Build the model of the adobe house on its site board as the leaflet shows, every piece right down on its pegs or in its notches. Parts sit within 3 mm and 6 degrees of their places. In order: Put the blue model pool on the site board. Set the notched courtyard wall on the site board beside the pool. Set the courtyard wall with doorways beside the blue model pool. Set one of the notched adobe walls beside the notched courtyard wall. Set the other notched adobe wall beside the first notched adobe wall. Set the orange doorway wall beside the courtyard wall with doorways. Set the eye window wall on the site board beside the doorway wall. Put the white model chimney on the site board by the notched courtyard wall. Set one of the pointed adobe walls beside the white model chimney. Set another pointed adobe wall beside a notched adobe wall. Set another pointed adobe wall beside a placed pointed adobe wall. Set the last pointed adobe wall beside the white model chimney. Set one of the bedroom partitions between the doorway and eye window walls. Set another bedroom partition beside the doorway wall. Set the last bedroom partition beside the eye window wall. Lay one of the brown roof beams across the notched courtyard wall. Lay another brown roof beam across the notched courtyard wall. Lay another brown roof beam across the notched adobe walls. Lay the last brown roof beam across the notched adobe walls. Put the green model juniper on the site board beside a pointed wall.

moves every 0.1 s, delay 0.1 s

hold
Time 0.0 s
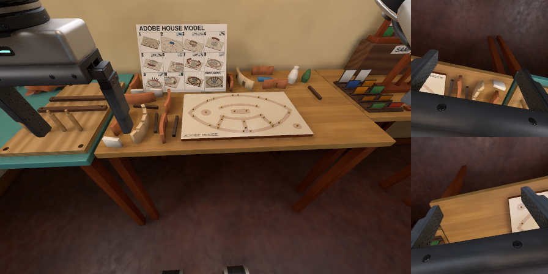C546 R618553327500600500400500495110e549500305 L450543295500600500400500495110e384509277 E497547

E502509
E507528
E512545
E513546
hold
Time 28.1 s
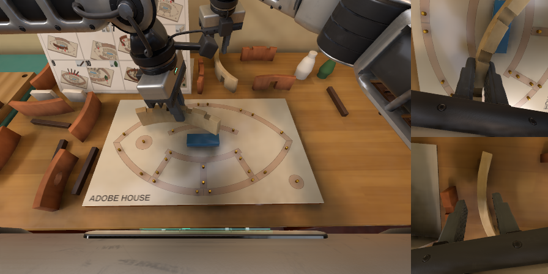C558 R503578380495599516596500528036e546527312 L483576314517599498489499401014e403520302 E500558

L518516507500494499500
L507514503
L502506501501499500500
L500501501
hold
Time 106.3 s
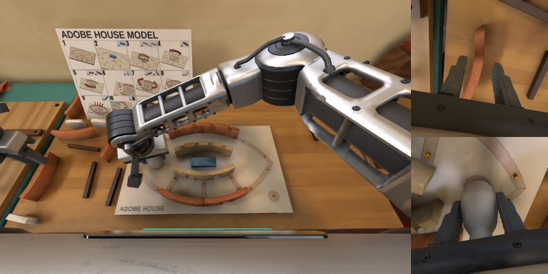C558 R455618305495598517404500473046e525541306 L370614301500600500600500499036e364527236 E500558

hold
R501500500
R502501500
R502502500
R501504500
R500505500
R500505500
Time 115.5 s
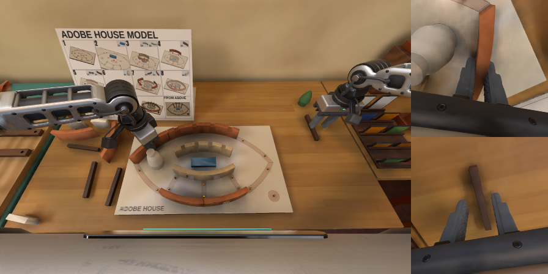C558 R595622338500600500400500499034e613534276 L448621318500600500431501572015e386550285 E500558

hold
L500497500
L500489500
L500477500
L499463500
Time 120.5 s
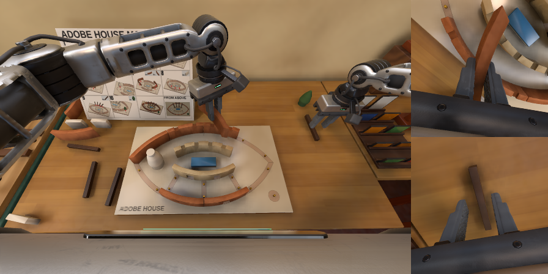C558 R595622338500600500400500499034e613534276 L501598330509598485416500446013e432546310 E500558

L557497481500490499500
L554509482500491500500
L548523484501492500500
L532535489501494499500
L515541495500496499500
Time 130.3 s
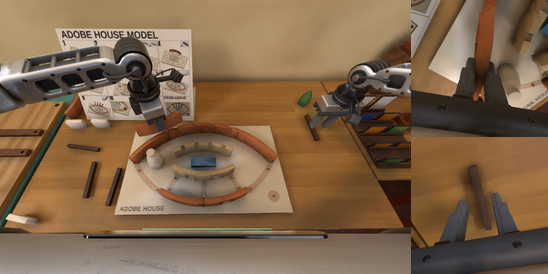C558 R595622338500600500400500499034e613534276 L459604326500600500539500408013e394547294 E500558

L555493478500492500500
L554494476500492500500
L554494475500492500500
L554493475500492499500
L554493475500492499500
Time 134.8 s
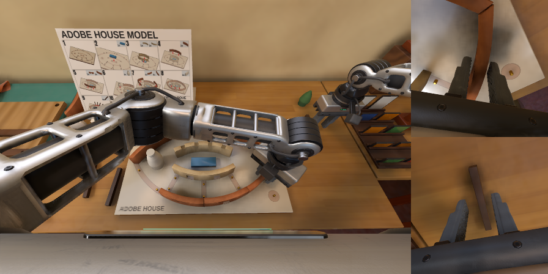C558 R595622338500600500400500499034e613534276 L537619291499600500569501428024e465559299 E500558

L490448504500499500512
L475452509500498499500
L460465514501497499500e460479519
L448483518501495499500e448484516
L442496520501494499500
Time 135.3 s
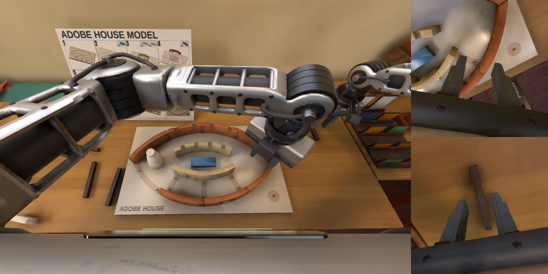C558 R595622338500600500400500499034e613534276 L526595295501600501571500430036e455548307 E500558

L440501520501494499500
L440503520502494499500
L441504521502493498500
L441504521502493498500
L440503520503493499500
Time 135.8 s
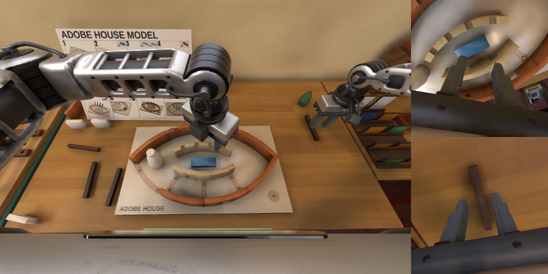C558 R595622338500600500400500499034e612534276 L494594306505600505579500439036e420547307 E500558

L441503520503493499500
L442503521503492499500
L441503521503492499500
L441503521503492498500
L441502521503492498500
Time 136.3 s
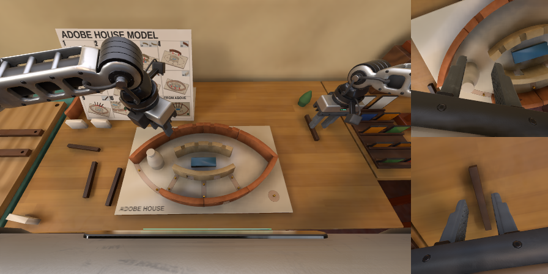C558 R595622338500600500400500499034e613534276 L461596318506599512587500451036e389544291 E500558

L441502521503492499500
L441503521504492499500
L441503520504491499500
L441502520504491499500
L441502521503492499500
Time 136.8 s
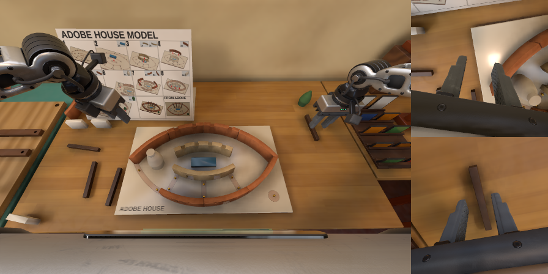C558 R595622338500600500400500499034e613534276 L428597330507598519594500465036e372539269 E500558

L441502521503493499500
L440503521504493500500
L440503520504492500500
L441502521503493500500
L442502523503494500500
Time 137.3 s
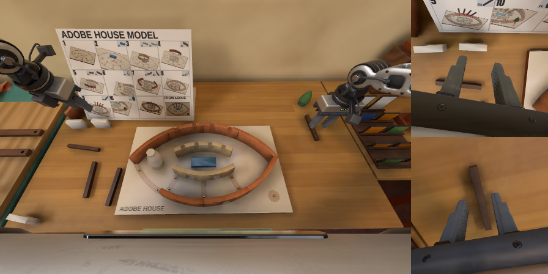C558 R595622338500600500400500499034e613534276 L395599341506596527598500479036e368536259 E500558

L445503527503494500500
L453503534503494500500
L469503544503495500500
L483507550502495500500
L494518544502496501500
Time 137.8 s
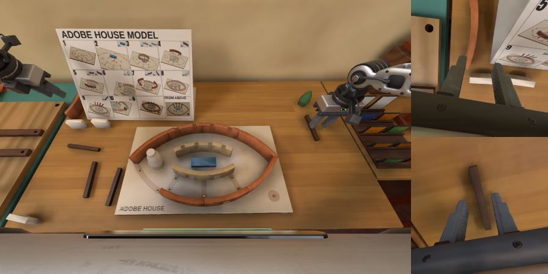C557 R595622338500600500400500499034e613534277 L368600359504595532600499490036e372540270 E500558

L501528532502497501500
L502528517
L502522506
L502511501
L501503500
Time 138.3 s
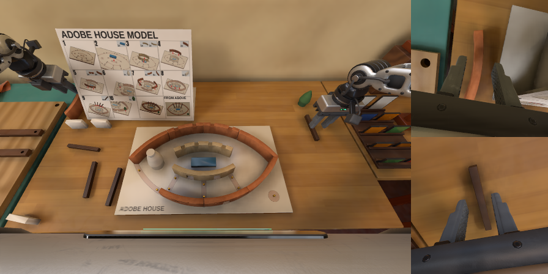C558 R595622338500600500400500499034e613534276 L366612373502594534600500495036e385547286 E500558

hold
hold
L501500501
hold
L500504497
L500509491
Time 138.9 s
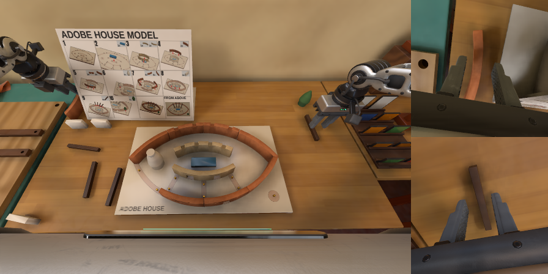C558 R595622338500600500400500499034e613534276 L366613373502594534600500495036e385547286 E500558

L500516487
L500523485
L500523488
L500518494
L500511498
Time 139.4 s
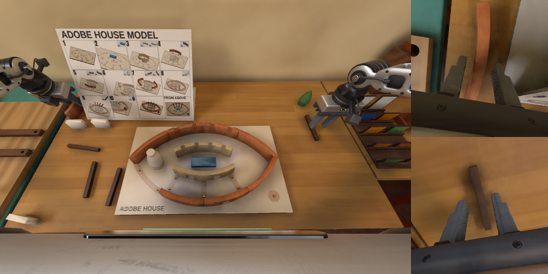C558 R595622338500600500400500499034e613534276 L366623366502594534600500495036e382551281 E500558

L500505500500500500464
hold
hold
L500499500
hold
L500492500
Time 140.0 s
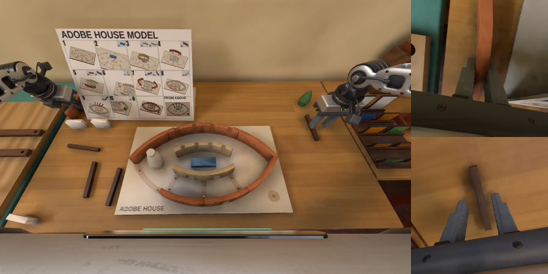C558 R595622338500600500400500499034e613534276 L366625366502594534600500495014e383552281 E500558

L500481500
L500465498500502500500e486479491
L500451494500504500500e482475485
L501451480500509500500
L501461463500518500500
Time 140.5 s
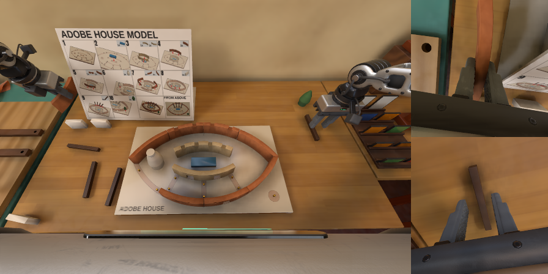C558 R595622338500600500400500499034e613534276 L366608364503594535600501490014e377544277 E500558

L504477452499524499500
L508493446499528499500
L517501448500531499500
L528502453500532499500
L537503460499533500500
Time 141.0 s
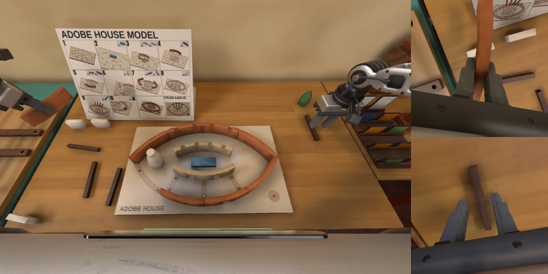C558 R595622338500600500400500499034e613534276 L372600338519594529583501444014e366535253 E500558

L543503466499534500500
L546503470499534499500
L546503473500535499500
L546503473500535499500
L546502473499535500500
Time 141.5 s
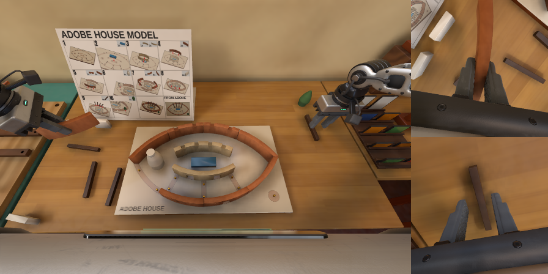C558 R595622338500600500400500499034e613534276 L393601321531594514538501408014e364531245 E500558

L546502473499534500500
L545502473500533499500
L545502473500532499500
L546502472499532500500
L548504472499530500500e506512524
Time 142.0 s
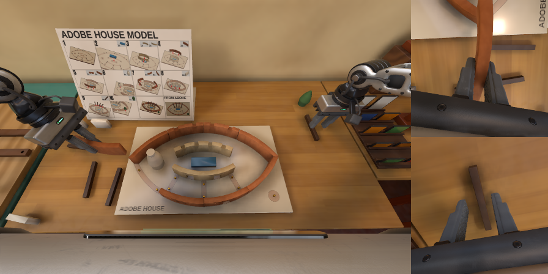C558 R595622338500600500400500499034e613534276 L421603305532594490469500405014e365535250 E500558

L548506472500528500500
L543513475500524500500
L534524479499519500500
L522527487500511499500
L509524495500504499500
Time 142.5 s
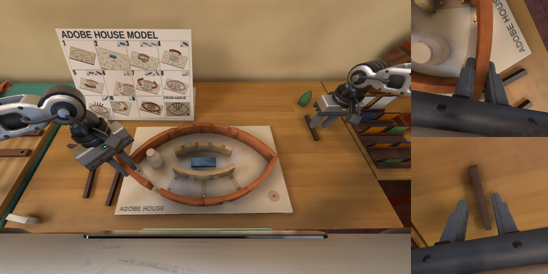C558 R595622338500600500400500499034e612534276 L444611291524594476430499429014e371545264 E500558

L501515499
L500506500
hold
hold
hold
L503501502
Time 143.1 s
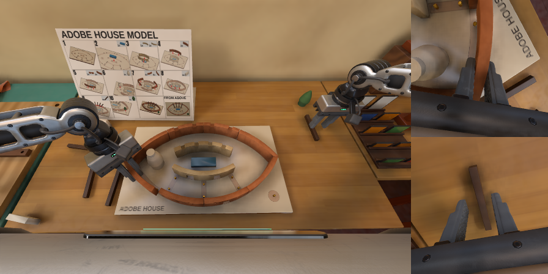C558 R595622338500600500400500499034e613534276 L445617290524594475429500430014e373548266 E500558

L506502503501501500500
L506503503
L505504502500500500500
L503504501
L501503500
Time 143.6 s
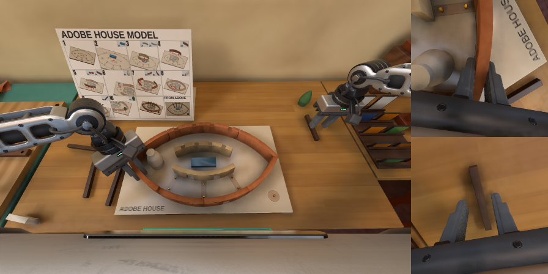C558 R595622338500600500400500499034e613534276 L447618292524594476428500430014e374550268 E500558

L500503500
L500504500
L500505500
L500505500
L500505500
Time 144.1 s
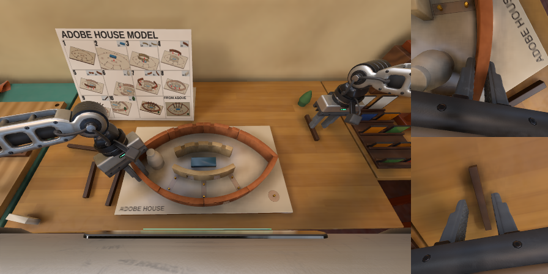C558 R595622338500600500400500499034e613534276 L447621292524594476428500430014e375551268 E500558

L500504500
hold
hold
L500500500500500500500
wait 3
L500500500500500500514
L500500500500500500510
hold
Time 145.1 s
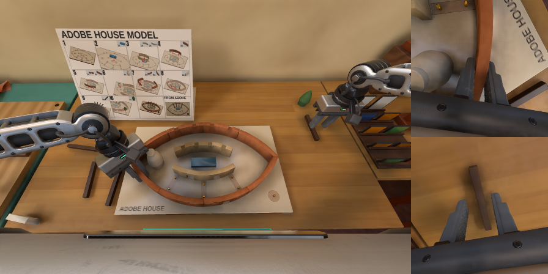C558 R595622338500600500400500499034e613534276 L448622292524594475428500430025e375552269 E500558

hold
L500496500
L500486500
L499472500
L497455499500500501500
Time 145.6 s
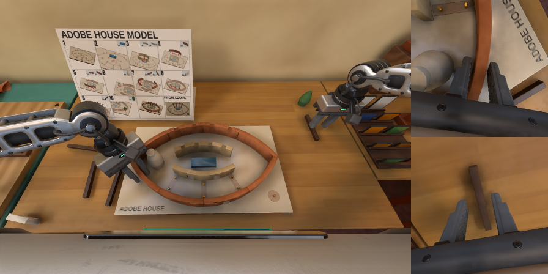C558 R595622338500600500400500499034e613534276 L448620291524594475428500430024e374551268 E500558

L490448496501498501512
L473457490502494502500
L457475484503491504500
L447497480504489505500
L444511479504487506500
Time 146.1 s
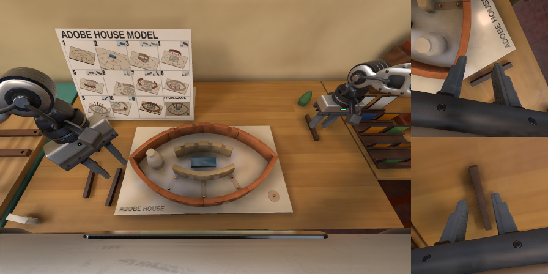C558 R595622338500600500400500499034e613534276 L436597288522596481434500425036e366537255 E500558

L443516479504485507500
L442518480504485508500
L442518480504485508500e508469455
L443517479504485508500e511476463
L443517479503486508500
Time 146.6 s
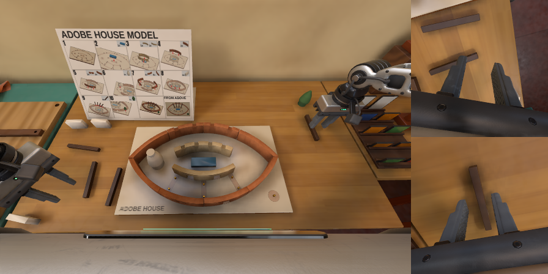C558 R595622338500600500400500499034e613534276 L408605277514599493455500411036e366517224 E500558

L444516479502487507500
L449515481501490506500
L457513483501493505500
L469509488501495503500
L481505492500497502500
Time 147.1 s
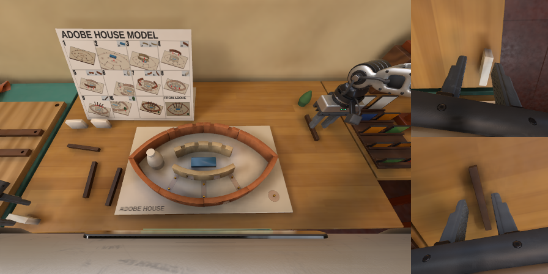C558 R595622338500600500400500499034e613534276 L376614266502600500478500402036e370508215 E500558

L491502497
hold
L500500500
hold
L501505500
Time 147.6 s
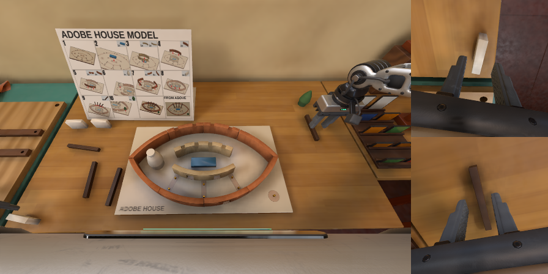C558 R595622338500600500400500499034e613534276 L370616263500600500480500402036e370508214 E500558

L501516500500499500500e495510506
L501524500500498500500
L501525501
L500519500
L500509500
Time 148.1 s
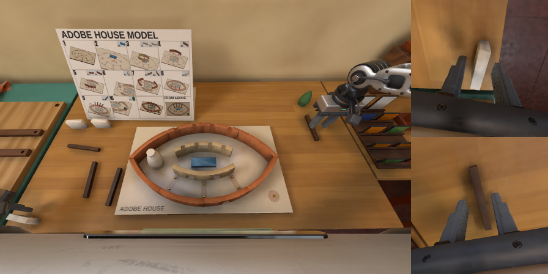C558 R595622338500600500400500499034e613534276 L371626264500600500482500402036e368513219 E500558

L501502500500500500464
hold
L500500500
hold
L501496501
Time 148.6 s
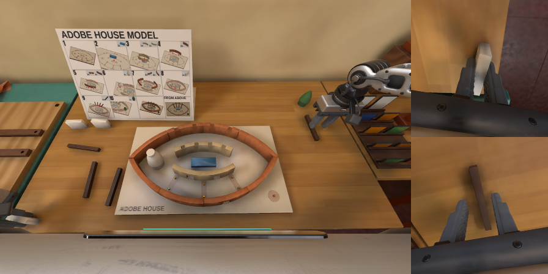C558 R595622338500600500400500499034e613534276 L371627264500600500482500402013e367514221 E500558

L506487503
L517480507500498500500
L534480515500492500500
L547483522500486500500
L553486524500482500500
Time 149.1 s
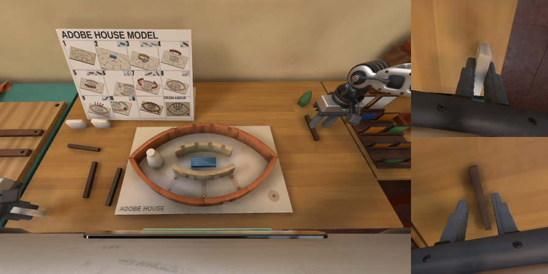C557 R595622338500600500400500499034e612534277 L382619269500600500491500400013e368513219 E500558

L554488524500479500500
L554489524500476500500
L554490524500474500500
L553490523501473500500
L553489521501473499500
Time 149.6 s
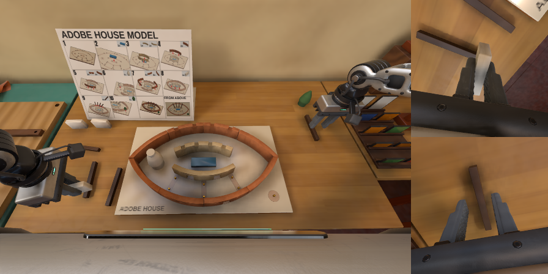C558 R595622338500600500400500499034e613534276 L412612282499600500534500406013e364526235 E500558

L553489517500472499500
L554490513500471500500e517531560
L556490507500471500500e524527562
L557489501500472500500
L557489496500473499500
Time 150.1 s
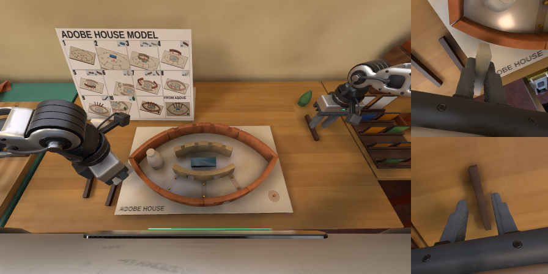C558 R595622338500600500400500499034e613534276 L442606289500600500577500436013e371543266 E500558

L557490494500473499500
L558490492500474500500
L559489492500476500500e564515547
L560490492499477499500e566500543
L557497493500480499500e563493534
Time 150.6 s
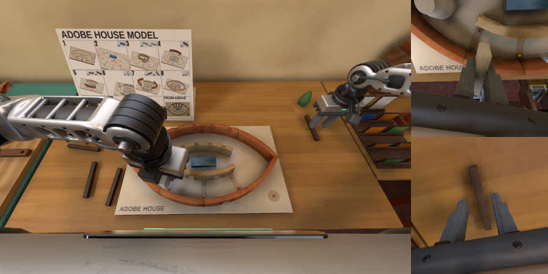C558 R595622338500600500400500499034e613534276 L474600285500600500598500479013e400557295 E500558

L548510493500484499500e553502518
L535520495500489499500
L517523498500495499500
L504519499
hold
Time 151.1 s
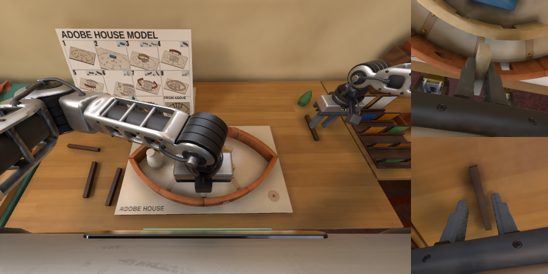C558 R595622338500600500400500499034e612534276 L493607282500600500600500500013e424559304 E500558

L500502500
hold
hold
L499500500500499500500
L500500501
L500502501
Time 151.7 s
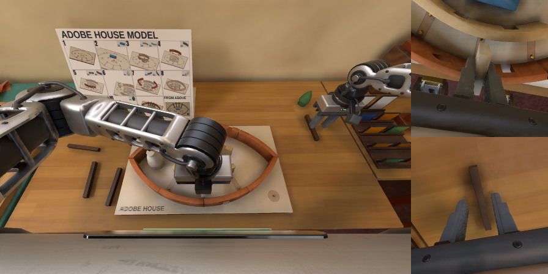C558 R595622338500600500400500499034e613534276 L493609282500600500600500501013e424560303 E500558

L500504501
L500504500
L500504500
L500504500
L500504500
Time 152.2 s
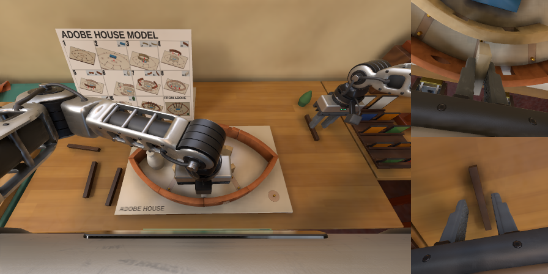C558 R595622338500600500400500499034e613534276 L493611283500600500600500501013e424561303 E500558

L500503500
L500504500
L500505500
L500505500
L500505500
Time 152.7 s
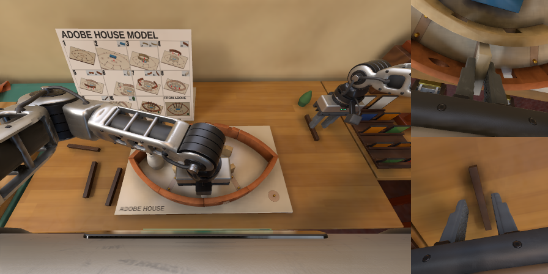C558 R595622338500600500400500499034e613534276 L493613283500600500600500501013e423562302 E500558

L500506500
L499506500
L499505500
L500505500
L500506500
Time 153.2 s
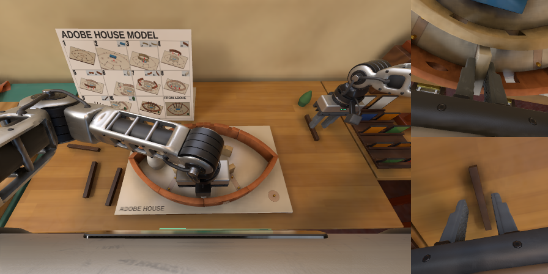C558 R595622338500600500400500499034e613534276 L493616283500600500600500501013e423563301 E500558

L500506500
L500505500
L500505500
L500505500
L500505500
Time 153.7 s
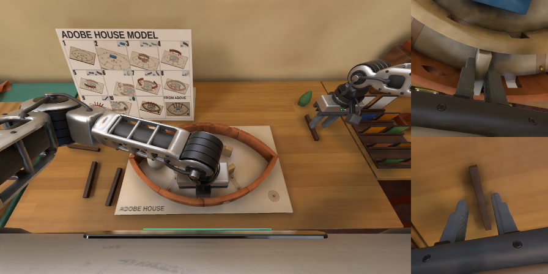C558 R595622338500600500400500499034e613534276 L493619283500600500600500501013e423564301 E500558

L500505500
L501505500
L501505500
L500504500
L500503500
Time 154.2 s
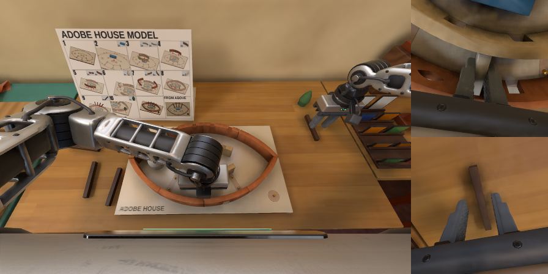C558 R595622338500600500400500499034e613534276 L493622283500600500600500501013e423566300 E500558

L500503500
L500503500
hold
L500500500
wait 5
L500500500500500500515
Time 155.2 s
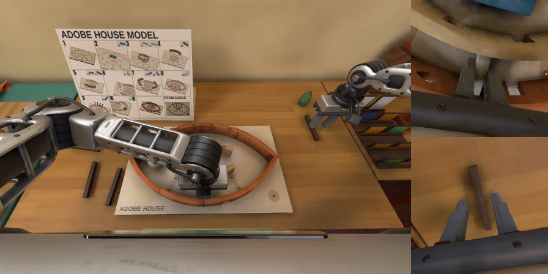C558 R595622338500600500400500499034e613534276 L493623283500600500600500501013e423566300 E500558

L500500500500500501511
hold
L500492500
L500482500
L499467500
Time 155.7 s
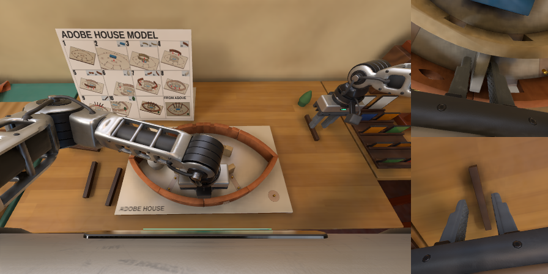C558 R595622338500600500400500499034e613534276 L493622283499600500600501501024e423565300 E500558

L498453502500500500506
L488450508500505500500
L475456516499511500500
L463472523499516500500
L455489528500519500500
